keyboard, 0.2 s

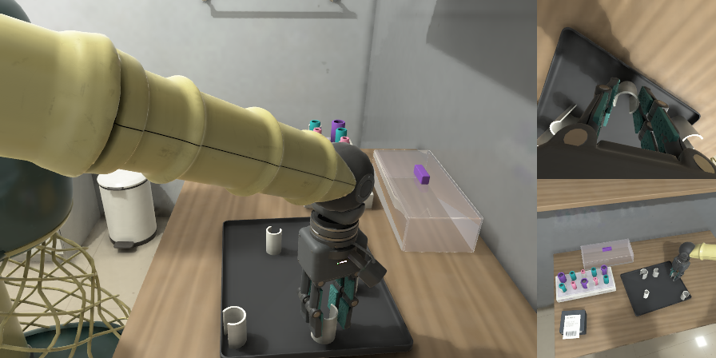R 87 473 468, 0 100 1, -93 0 -36, 34. Base. Camera 526, 0 47 88, 100 0 0

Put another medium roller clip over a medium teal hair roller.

> r3 x11
